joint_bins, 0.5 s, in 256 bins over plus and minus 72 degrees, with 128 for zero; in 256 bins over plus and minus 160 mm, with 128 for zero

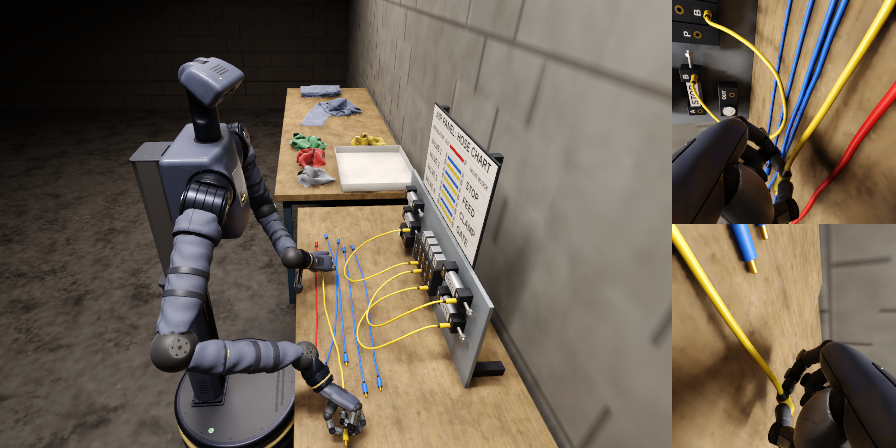R joints -17 56 -16 100 -14 -56 40, 397 -550 28, -4 -68 -73, 100 -7 0, 2, tips 17 34 106, 20 59 108, 6 44 63, -10 41 57, -22 41 51. L joints 14 11 -70 98 -36 -110 44, 367 96 29, 0 68 -73, -100 0 0, 2, tips 17 -34 107, 18 -59 109, 6 -45 62, -10 -42 56, -22 -41 51. Torso joints 784. Base. Camera 320 -1067 989, 7 84 -54, 100 -7 1

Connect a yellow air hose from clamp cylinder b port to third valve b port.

126 137 133 141 138 119 125 0 128 128 128 128 128 128 128 128 128 128 129 128 128 129 128 130 126 132 138 126 120 116 0 128 128 128 128 128 128 128 128 128 128 128 128 128 128 128 128 128 128 128
